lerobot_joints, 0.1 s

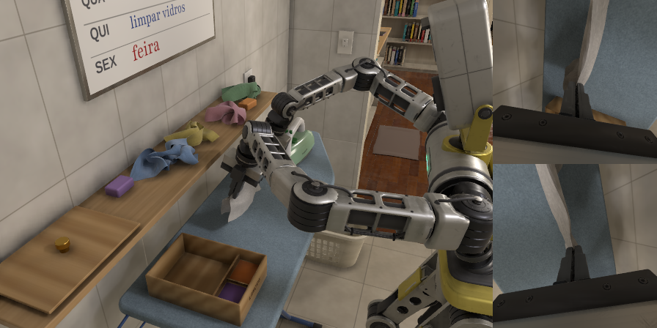R joints 113 26 -115 83 -80 62 -30, 574 -110 1018, 34 9 -93, 94 -11 33, 2. L joints 96 18 -88 72 -101 82 139, 590 69 1019, 34 -3 -94, -93 11 -34, 2. Torso joints 406. Base. Camera 236 941 1653, 30 -81 -50, -94 -33 -2
{"right_j1.pos": 113.4, "right_j2.pos": 26.0, "right_j3.pos": -115.3, "right_j4.pos": 83.0, "right_j5.pos": -80.3, "right_j6.pos": 62.3, "right_j7.pos": -30.1, "right_grip.pos": 2, "left_j1.pos": 95.7, "left_j2.pos": 18.2, "left_j3.pos": -88.2, "left_j4.pos": 72.5, "left_j5.pos": -101.2, "left_j6.pos": 82.3, "left_j7.pos": 138.6, "left_grip.pos": 2, "t1.pos": 405.6, "forward.pos": 0.0, "left.pos": 0.0, "turn_left.pos": 0.0}

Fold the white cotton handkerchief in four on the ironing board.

{"right_j1.pos": 113.3, "right_j2.pos": 26.0, "right_j3.pos": -115.3, "right_j4.pos": 83.0, "right_j5.pos": -80.3, "right_j6.pos": 62.3, "right_j7.pos": -30.1, "right_grip.pos": 4, "left_j1.pos": 95.7, "left_j2.pos": 18.2, "left_j3.pos": -88.2, "left_j4.pos": 72.5, "left_j5.pos": -101.2, "left_j6.pos": 82.3, "left_j7.pos": 138.5, "left_grip.pos": 4, "t1.pos": 405.5, "forward.pos": 0.0, "left.pos": 0.0, "turn_left.pos": 0.0}
